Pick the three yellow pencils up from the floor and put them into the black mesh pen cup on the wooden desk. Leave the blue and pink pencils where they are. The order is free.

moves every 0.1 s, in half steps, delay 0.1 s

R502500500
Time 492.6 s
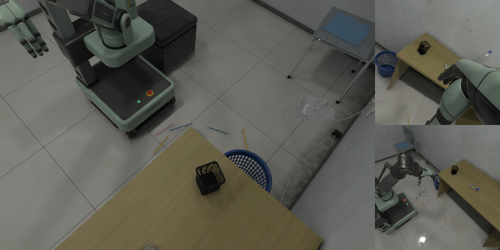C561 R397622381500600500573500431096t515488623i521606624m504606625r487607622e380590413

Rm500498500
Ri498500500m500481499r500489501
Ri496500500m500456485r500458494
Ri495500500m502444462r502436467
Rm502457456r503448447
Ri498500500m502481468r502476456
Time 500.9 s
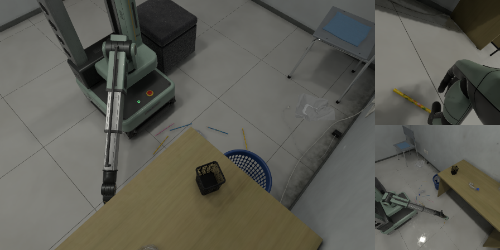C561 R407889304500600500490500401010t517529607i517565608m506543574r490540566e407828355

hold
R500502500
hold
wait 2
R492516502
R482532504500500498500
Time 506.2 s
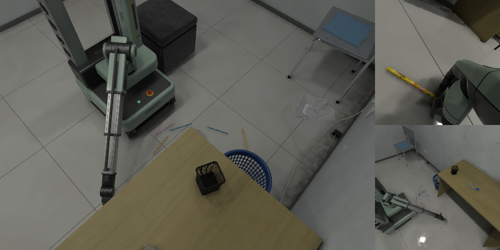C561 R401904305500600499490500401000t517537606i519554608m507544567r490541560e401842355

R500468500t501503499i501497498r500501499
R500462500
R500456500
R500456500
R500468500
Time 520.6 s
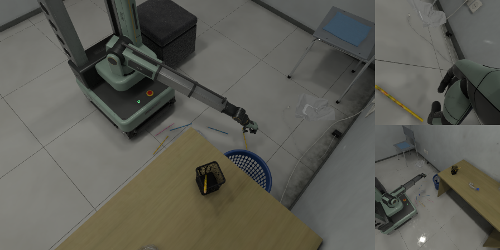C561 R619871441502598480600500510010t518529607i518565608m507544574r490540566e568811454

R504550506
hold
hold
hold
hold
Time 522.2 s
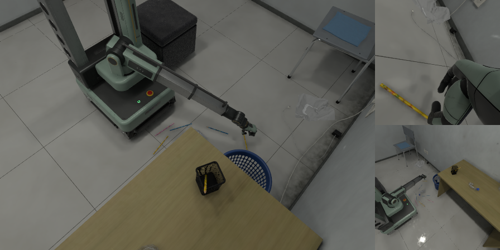C561 R620880442501598482600500509010t518529607i518565608m507544574r490540566e570822453

R500554500e500556500
R500554500e500556500
R500542500e500544500
R500524500
hold
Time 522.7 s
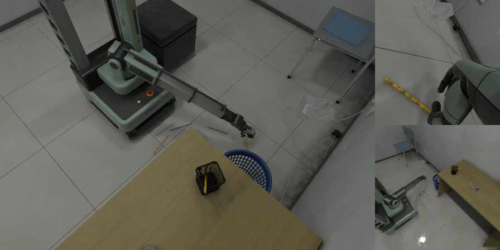C561 R620890442501598482600500509010t518529607i518565608m507544574r490540566e570831453

hold
hold
R500514496508500500500
R502528494514500500500
R502546490524500501500
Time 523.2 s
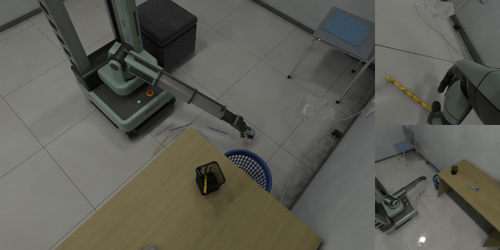C561 R620892442501599485600500509010t518529607i518565608m507544574r490540566e570833452

R502556488528500501500
R502556490524500501500
R502550492518500502500
R502544496
R500540498
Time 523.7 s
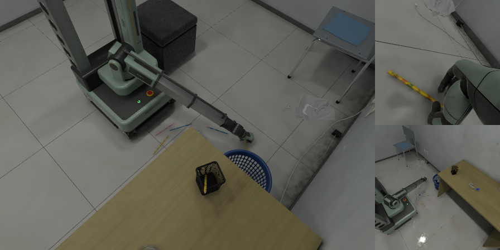C561 R620901441500600499600500509010t518529607i518565608m507544574r490540566e571841445

R500528500
R500516500
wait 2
Rt500503500i500497501
Rt500504500i501496501
hold
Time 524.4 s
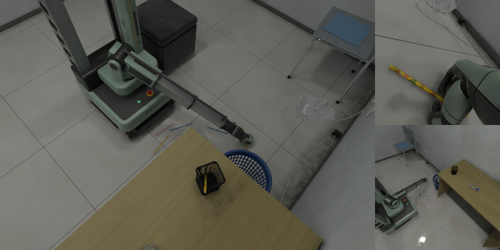C561 R620906441500600500600500508010t518529606i518564607m507544574r490540566e572845444

R498504500t500503500i501495500
Rt500502500
Rt500502500i500496500
Rt500502500i500496501
Rt500503500i500496501
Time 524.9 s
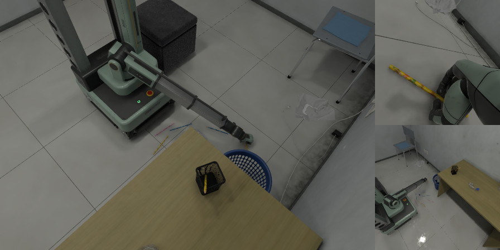C561 R620906441500600500600500508002t518534606i519558607m507544574r490540566e572845444

Ri500496501
Rt500503500i500496500
Rt500498500i500500501
Rt500501499i500499499m500500499r500500499
Rt500501498i500498499m500500497r500500497
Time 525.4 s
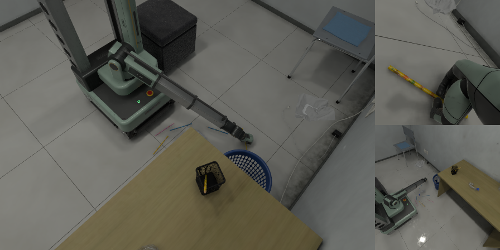C561 R620905441500600500600500508000t518536606i519555607m507544574r490540566e572845444

Rt500503499
Rt500502499m500500497r500500497
Rm500500497r500500497
Rm500500497
Rm500500497r500501497
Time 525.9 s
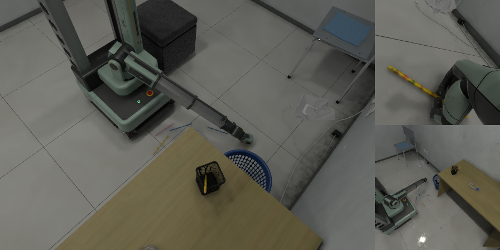C561 R620906441500600500600500508000t518537606i519555607m507544570r490541562e572846444

Rm500500497
hold
hold
R498498500e498498498
R498484500e498484498
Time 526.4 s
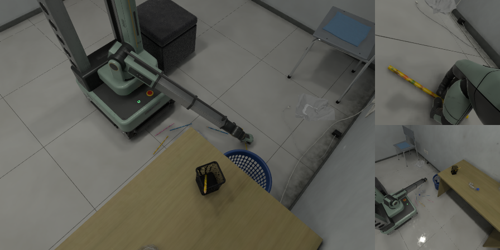C561 R620906441500600500600500508000t518537605i519555607m507544566r490542559e572846444

R498466500e498468500
R500448500i500497499e500450500
R500444500e500446500
R500454500e502454502
R500472500
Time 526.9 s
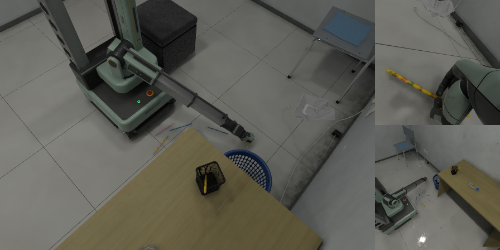C561 R620898441500600500600500509000t518537606i519554607m507544566r490542559e572837444

Rt500502500
hold
hold
R498476500498498500500
R496452498496498500500
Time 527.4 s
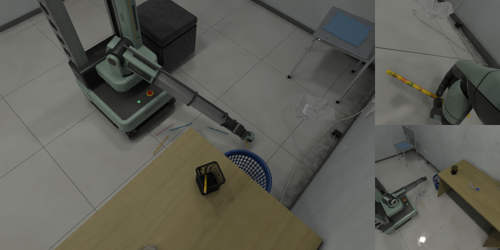C561 R620896441500600500600500509000t518537606i519554608m507544566r490542559e572836444

R490416494494496500500
R482390490492496500500
R470370483490496500500
R460358479488496500500
R451356473486498500500
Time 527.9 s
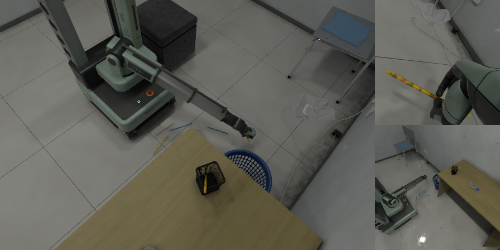C561 R616876438500600494599501511000t518537606i519554608m507544566r490542559e567817444

R445358469486498500500
R439360463484498500500
R435362461484498500500
R433364459484500500500i501496498
R431366459486500502500
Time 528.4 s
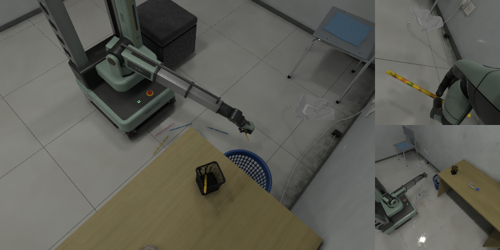C561 R605848431500599484599502513000t518537606i519554608m507544566r490542559e555793443

R429368457486500502500
R427370458486500502500
R425370458484500502500
R425370458484500502500
R423372456484500502500
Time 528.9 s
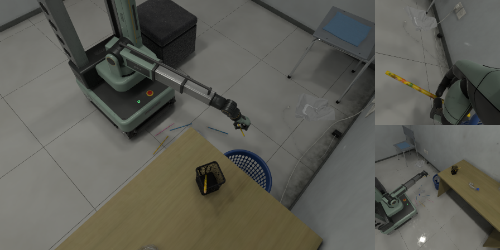C561 R590823423499597474599504512000t518536606i519554608m507544566r490542559e542770441

R423374456484500502500
R421374456484502502500
R421374454484502502500
R421374456484502502500
R421374454484502502500
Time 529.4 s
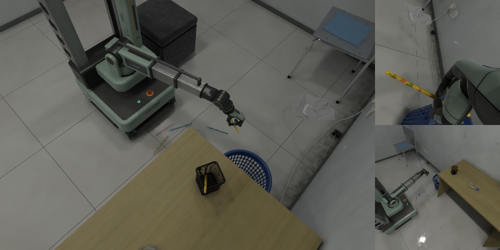C561 R575798414498593464599507511000t518536606i519554608m507544566r490542559e528750439

R419374454484502502500
R419376454484502502500
R419376454482502502500
R421376456482502502500
R419376454482504502500
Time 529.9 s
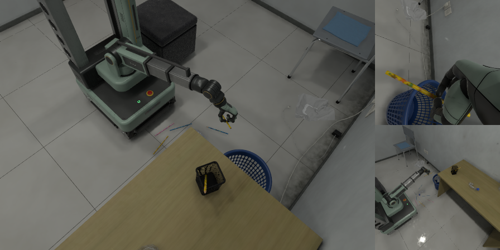C561 R559773404496589454599509509000t518536606i519554608m507544566r490542559e515730436

R419376454482504502500
R419376452482504502500
R419376454482502502500
R421376454482502502500
R421376454484504502500
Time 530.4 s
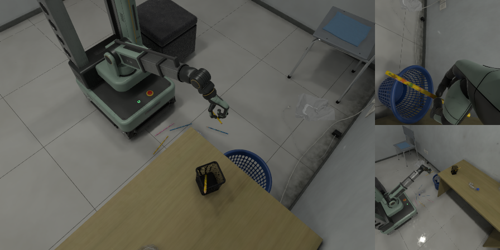C561 R543749395494582444599511506000t518536606i519554608m507544566r490542559e502712434

R421376452484504502500
R421376452482504502500
R421376450482504502500
R423376450482504502500
R425376448482504504500
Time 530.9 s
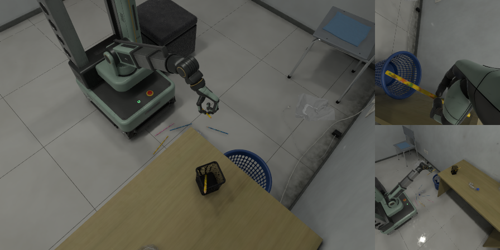C561 R529727386492576436599512503000t518536606i519554608m507544566r490542559e492697431

R427376446482506504500
R429376443480506502500
R431376441480506502500
R435378437478506502500
R439378431478506502500
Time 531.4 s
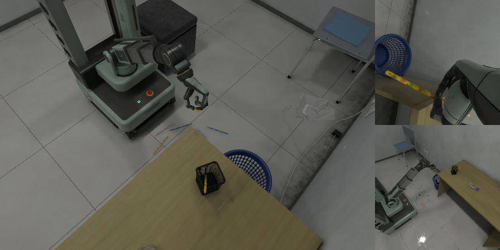C561 R514700374488566426599514497000t518536606i519554608m507544566r490542559e480675425

R444380425476506503500
R450380421474506501500
R460382415472506501500
R470382411472506501500
R484388406472504501500
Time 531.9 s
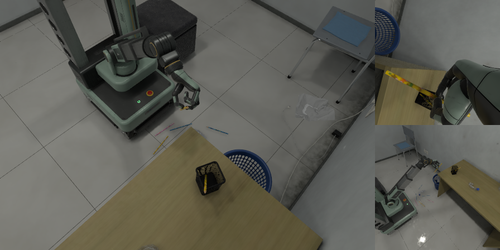C561 R504676358485553417599514491000t518536606i519554608m507544566r490542559e475659416

R498398410472502501500
R506416422476502499500
R513438440480500498500
R511462462
hold
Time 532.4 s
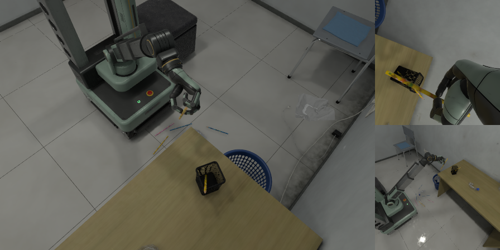C561 R505660344484540410599512488000t518536606i519554608m507544566r490542559e476650407

hold
hold
hold
R512498482496500498500
R523498459492502496500
R541500429486502494500
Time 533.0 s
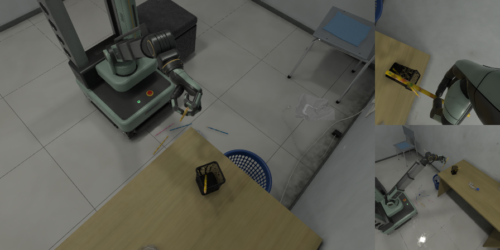C561 R506659342485538409599511488000t518536606i519554608m507544566r490542559e477650405

R554500405480502492500
R566500385476500489500
R571500374474500489500
R571504374474500487500
R566512383476500489500
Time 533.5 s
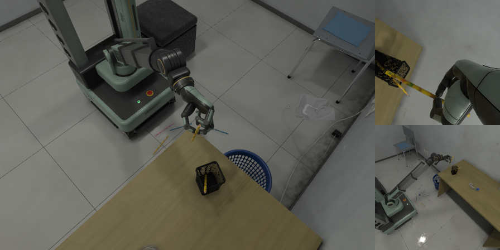C561 R517659322486527405599504486000t518536606i519554608m507544566r490542559e488656388

R548534411488500488500
R527558441500500490500
R509576468512500490500
R500586484518500490500
R496590490520500490500
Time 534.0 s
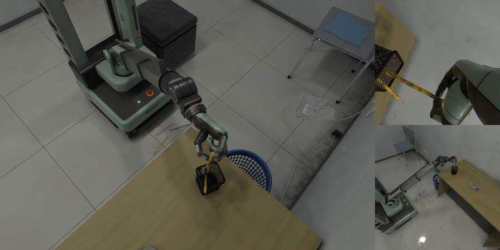C561 R524668307487524404599496486000t518536606i519554608m507544566r490542559e492667377

R494590492520500492500
R494582494518500492500
R494570496516500494500
R496546498512500496500
Rt501502499i500498498
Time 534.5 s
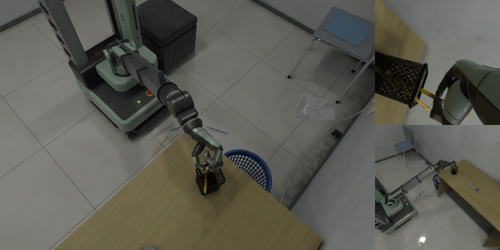C561 R523683306488535407599492485000t518536606i519554608m507544566r490542559e490676375

Rt500501500i500499500
Rt500499500i500501500
hold
Rt500499500i500501500
Rt500498500i500503500m500500501r500500501
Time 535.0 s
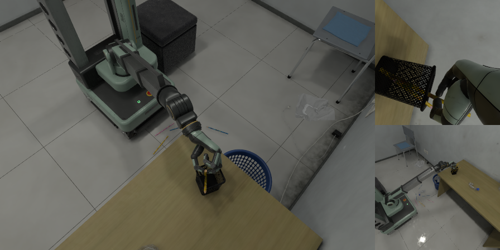C561 R523686306489538408598492485000t518536606i519555608m507544566r490542559e490678375

Rt500495500i499507500m500499504r500499504
Rt500491501i499510500m500500506r500499505
Rt500492500i499509500m500500506r500499505
Rt500496500
Ri499502500r500500502
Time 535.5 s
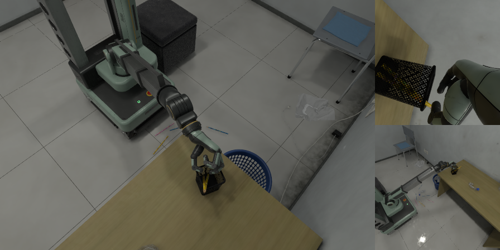C561 R523686306489538408598492485012t518527607i518565608m507544573r490540564e490678375

Rm499500501
hold
hold
R500492518500496506500
R503484540502492512500t500501500
R502478574504486522500
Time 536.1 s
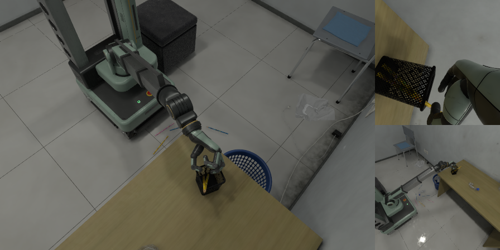C561 R523686307489538408599493485013t518527607i517566608m506544574r490540566e490677375

R502478602509482530500i500499500
R499486624511476536500t500502499i501497499
R495498638511474540500t500501500i500499500
R487514642513472540500
R485526646513470542500
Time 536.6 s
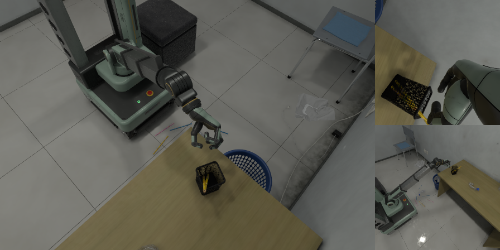C561 R523683328493541409599514499010t518529606i518565608m506544574r490540566e489669389

R481538644513470540500
R479548640513470540500
R477558637513470538500
R475566633513470538500
R471576627513470538500
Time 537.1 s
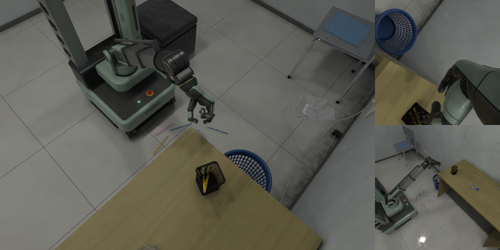C561 R520692356500547412590539520011t518529606i517565608m506544574r490540566e485669408

R469584621511470538500
R466592613511472538500
R466598607513472538500
R464606599513472538500
R462612591513470538500
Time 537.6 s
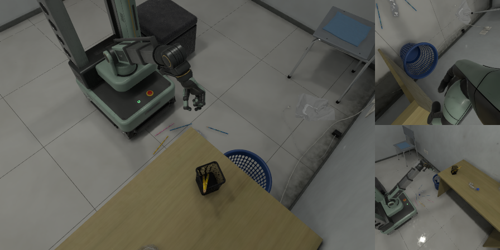C561 R513712381504554416569559542011t518529606i517565608m506544574r490540566e482680426

R462618581513470536500
R462624573515472536500
R459626565515472536500
R459630559515472536500
R459632553515472534500
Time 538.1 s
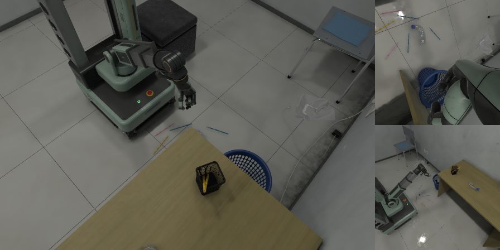C561 R505736396506562422543569558011t518529606i517565608m506544574r490540566e480697434

R459634549515474534500
R457634547517474534500
R457634545517474534500
R457636543517474534500
R459636541517474532500
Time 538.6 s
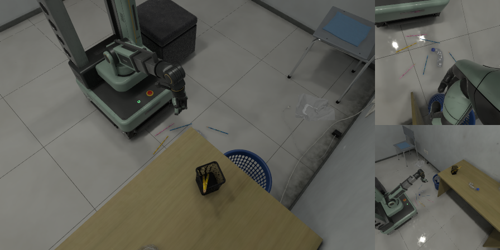C561 R498760405505570429519569570011t518529606i517565608m506544574r490540566e479713438

R459636541517474532500
R459636539517472532500
R459636539515472532500
R459636539517472532500
R457636539517472532500
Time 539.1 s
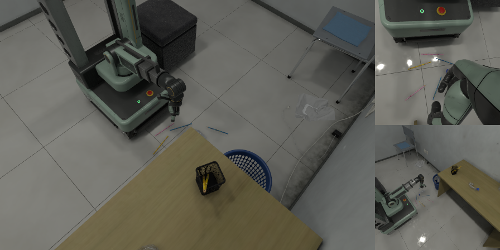C561 R489791414500578438487562578011t518529606i517565608m506544574r490540566e479740442

R457638537517472532500
R457638537517472532500
R459638535517472532500
R461638535517472532500
R461638535519470534500
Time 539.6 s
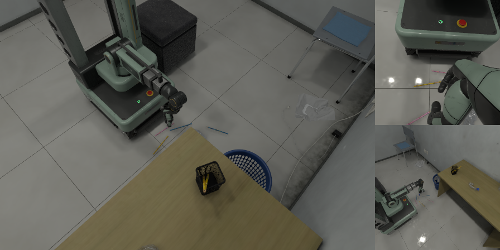C561 R481818421494584446461547579011t518529606i517565608m506544574r490540566e480763445

R461638533519470534500
R463640531519470532500
R465642531519470532500
R467642529519470532500
R469642525517470532500
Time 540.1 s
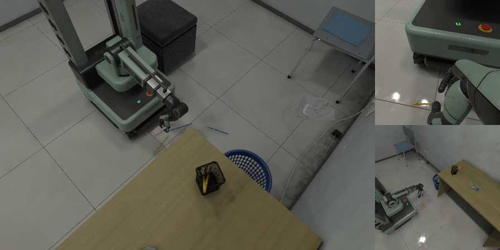C561 R473846428485588455436526573011t518529606i517565608m506544574r490540566e483789449

R472644523517470532500
R476640519517470530500
R482632514517470528500
R488610510514476522500
R492584506510482516500
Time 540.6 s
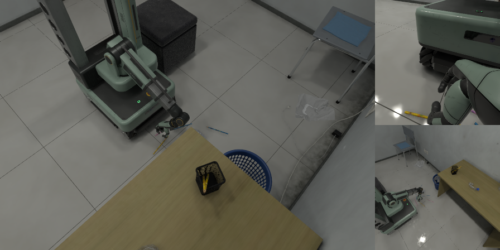C561 R468873431476588460420505559011t518529606i517565608m506544574r490540566e488817452

R496552504506488510500
hold
hold
hold
hold
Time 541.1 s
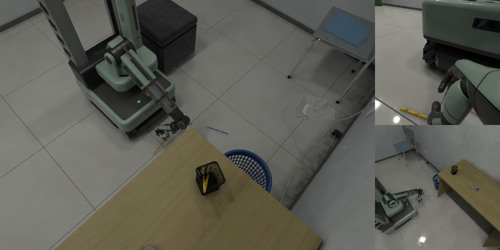C561 R468880432474588461417500555011t518529606i517565608m506544574r490540566e489824452

R500500500
R500510500e500510498
R500526500e500526500
R500546500e500546500
R500554500e500554498
R500556500e500556498
R500542500e498544498
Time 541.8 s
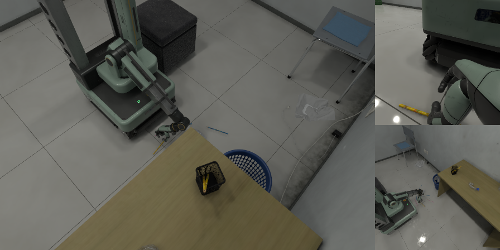C561 R468887432474588461417500555011t518529606i517565608m506544574r490540566e489832452

R500524500
hold
hold
hold
R502518500
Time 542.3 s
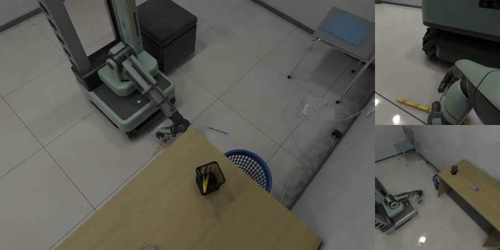C561 R468891432474588461417500555011t518529606i517565608m506544574r490540566e489835452

R504534498
R506550498500502500500
R506558498
R504556500
R502550500
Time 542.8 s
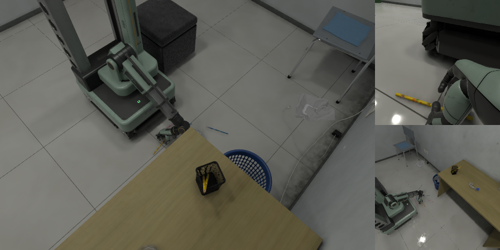C561 R469898432474588461417500556011t518529606i517565608m506544574r490540566e490843451

R500542500
R500536500
R500524500
hold
hold
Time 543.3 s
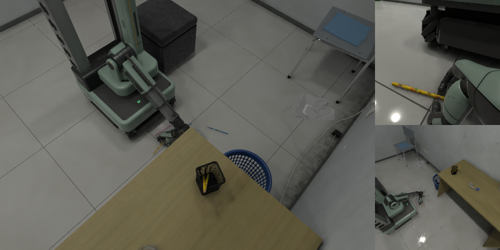C561 R469905432474588461417500556011t518529606i518565608m506544574r490540566e491848451

Rt499503500i500497500
R500506500t499504500i500496500
hold
Rt499503500i500496500
Ri500496501
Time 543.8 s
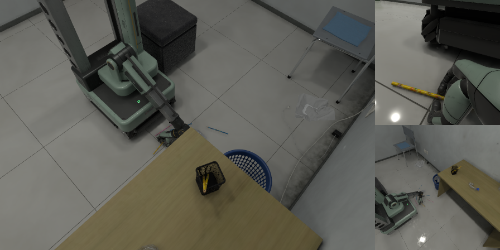C561 R469905432474588461417500556007t518531606i518563607m506544574r490540566e491848451

Rt499503501i500496501
Ri500496501
Rt499503500i500495500
Rt499503500
Rt499503500i500495500
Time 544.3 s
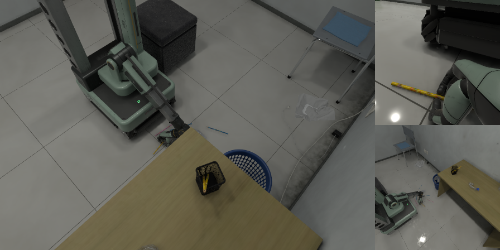C561 R469905432474588461417500556002t518534606i518558608m506544574r490540566e491848451

Rt499503500
Ri500496500
Rt499503500i500496500
Rt499499500i500499500
Rt499501499i500498499m500500498r500500498
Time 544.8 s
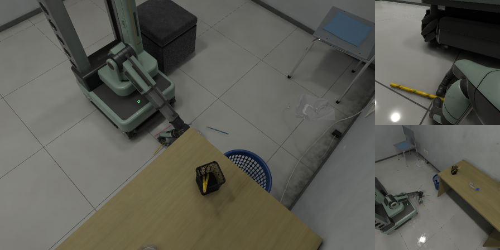C561 R469905432474588461417500556000t518536606i519554608m506544574r490540566e491848451

Rm500500497r500500497
Rt499502499
Ri500498500m500500497r500500497
hold
Rm500500497r500500497
hold
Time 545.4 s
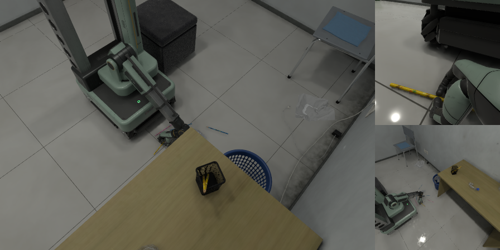C561 R469906432474588461417500556000t518536605i519554607m506544568r490541560e491848451

Rm500500497r500501498
hold
R500502498e502500498
R500492498e500492498
R500478500e500478500
R500460500t500502500e500462502
R500444500m500500501e500444502
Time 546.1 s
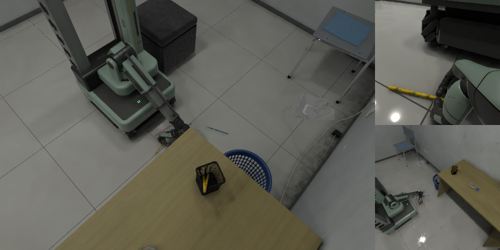C561 R469904432474588461417500556000t518536605i519554608m506544566r490541559e491845451

R500430500r500500501e500432500
R500428500e500430500
R500436500m500500501e500438502
R500442500e500442500
R500442500e500444502
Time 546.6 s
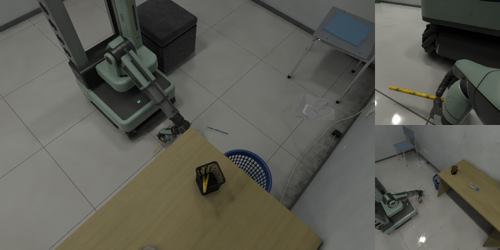C561 R469891432474588461417500556000t518537606i519554608m506543567r490541560e491833451

R500442500e500442500
R500438500e500440502
R500438500e500438500
R500436500e500438502
R500436500e500438502
